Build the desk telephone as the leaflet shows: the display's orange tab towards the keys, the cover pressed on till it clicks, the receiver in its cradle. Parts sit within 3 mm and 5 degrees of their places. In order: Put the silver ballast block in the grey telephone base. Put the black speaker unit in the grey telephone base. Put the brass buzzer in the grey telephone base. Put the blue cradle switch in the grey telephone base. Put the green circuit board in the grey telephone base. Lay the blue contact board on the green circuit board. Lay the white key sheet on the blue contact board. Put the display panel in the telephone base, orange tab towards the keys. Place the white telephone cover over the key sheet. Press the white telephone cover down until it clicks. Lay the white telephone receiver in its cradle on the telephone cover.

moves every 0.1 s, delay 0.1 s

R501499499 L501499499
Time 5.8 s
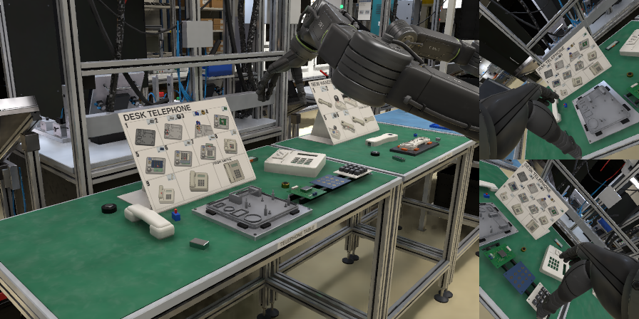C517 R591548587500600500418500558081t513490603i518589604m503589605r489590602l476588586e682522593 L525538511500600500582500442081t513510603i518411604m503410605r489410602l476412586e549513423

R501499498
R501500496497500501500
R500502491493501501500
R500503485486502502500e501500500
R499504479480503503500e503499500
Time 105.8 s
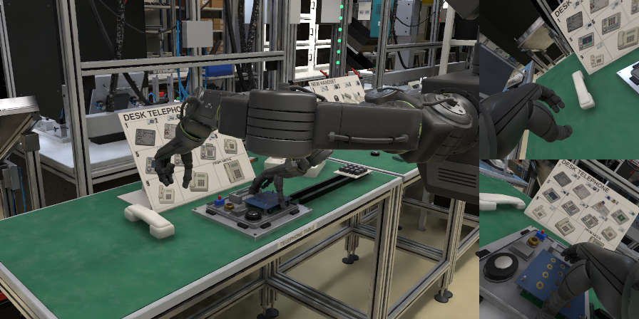C517 R518612538476597494428487568081t512482600i518595601m504594603r490595600l476588585e604552570 L464581485502600501588499452032t513483604i520439605m505438605r492466556l482467550e514530403

R501485500r500501499l500505496
R502486500
R502488500t500501500l499502498e499491501
hold
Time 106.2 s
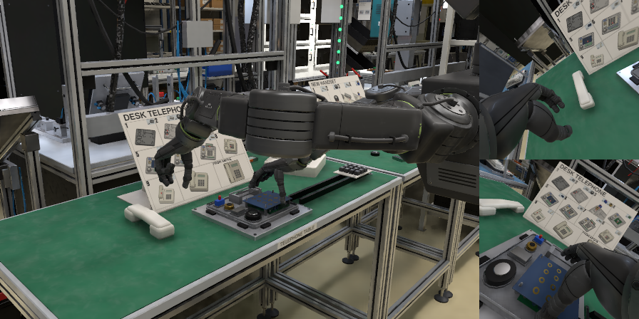C517 R518608538476597494428487568081t513482600i518595601m504595603r489596599l477591584e604551570 L464581485502600501588499452032t513483604i520439605m505438605r492466556l482467550e514530403

hold
R501498500
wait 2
R502496501
R504493503
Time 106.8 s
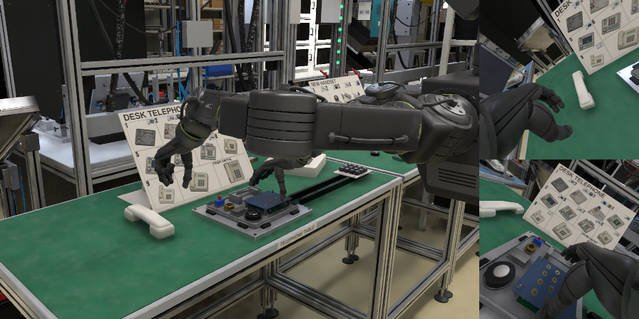C517 R518606538476597494428487568081t513483600i518595601m504595603r489596599l477590584e604549571 L464581485502600501588499452032t513483604i520439605m505438605r492466556l482467550e514530403

R511489510500500499500
R520487518500500498500
R532488530500500497500e530489524
R543491541501501496500e542487530
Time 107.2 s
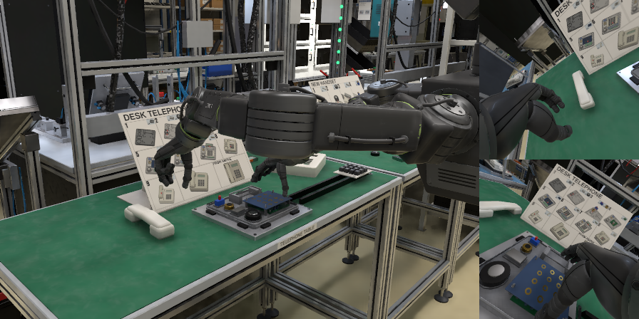C517 R521604540477597494428487568081t513483600i518595601m504595603r489596599l477590584e607547573 L464581485502600501588499452032t513483604i520439605m505438605r492466556l482467550e514530403

R552495550501501496500e552488532
R557499555501501495500e559488531
R559500558501500495500e565489528
R560501558501500494500e568489524
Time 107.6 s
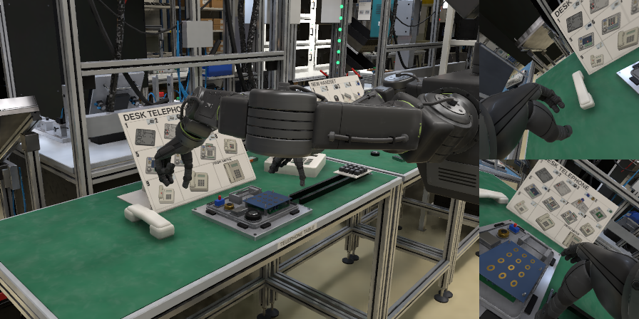C517 R535602555481598495428489569081t513483600i518595601m504595603r489596599l477590584e622543583 L464581485502600501588499452032t513483604i520439605m505438605r492466556l482467550e514530403

R561501558501500494500e569490518
R561501558501501494500e569492513
R561500558501501494500e569493508
R561501558501501494500e567493502 Le499497503
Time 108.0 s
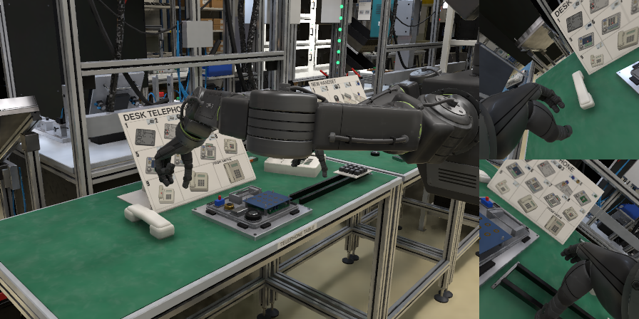C517 R557602576487599497428493569081t513483600i518595601m504595603r489596599l477590584e650539591 L464581485502600501588499452032t513483604i520439605m505438605r492466556l482467550e514530403

R561501558502500494500e564494497
R560501558502500495500e561495493
R560501558501500495500
R559501557501501495500
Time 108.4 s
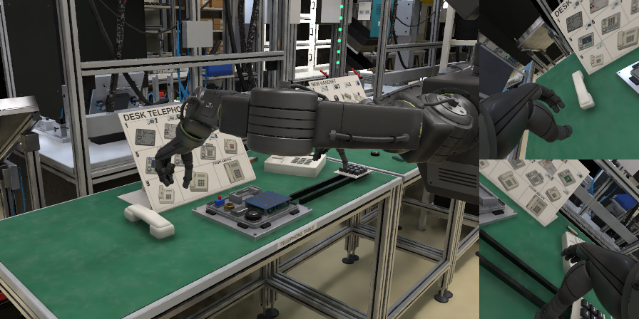C517 R576603596493600498427496569081t513483600i518595601m504595603r489596599l477590584e671538589 L464581485502600501588499452032t513483604i520439605m505438605r492466556l482467550e514529403

R554500552501501495500
R547500545501501496500
R535500533501500497500
R523500521501500498500
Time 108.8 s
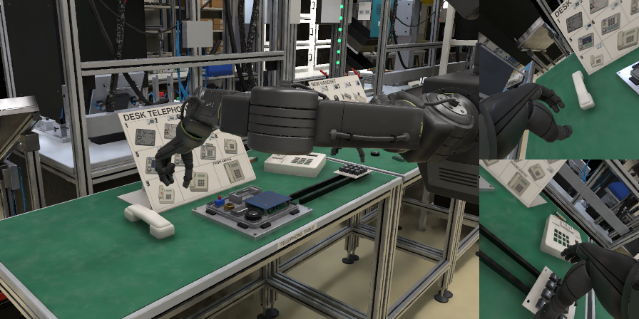C517 R593603612498600499428499569081t513483600i518595601m504595603r489596599l477590584e684538585 L465581485502600501588499452032t513483604i520439605m505438605r492466556l482467550e514529403

R512500511
R506499505
hold
hold
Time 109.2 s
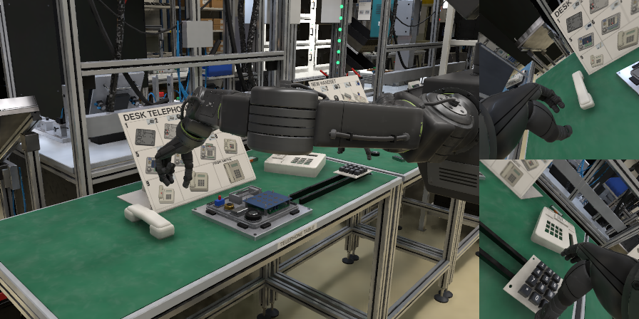C517 R597603616499600500428500569081t513483600i518595601m504595603r489596599l477590584e686539584 L464581485502600501588499452032t513483604i520439605m505438605r492466556l482467550e514529403

hold
hold
hold
R500500499
R500500498
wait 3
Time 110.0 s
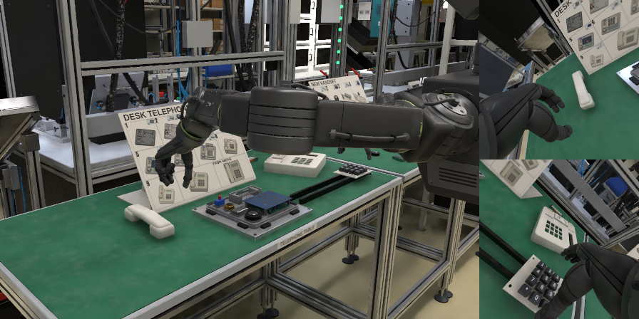C517 R597603616500600500428500569081t513483600i518595601m504595603r489596599l477590584e686539584 L465581485502600501588499452032t513483604i520439605m505438605r492466556l482467550e514529403

hold
Rt500501500i500499500r500499501
Rt500502501i501498501m500499500r500481503l500498501
Rt500504503i502496503m501497502r500454493l502469506
Rt500505503i502495503m502495502r502442468l505447490
Rm502495502r502459458l505449466
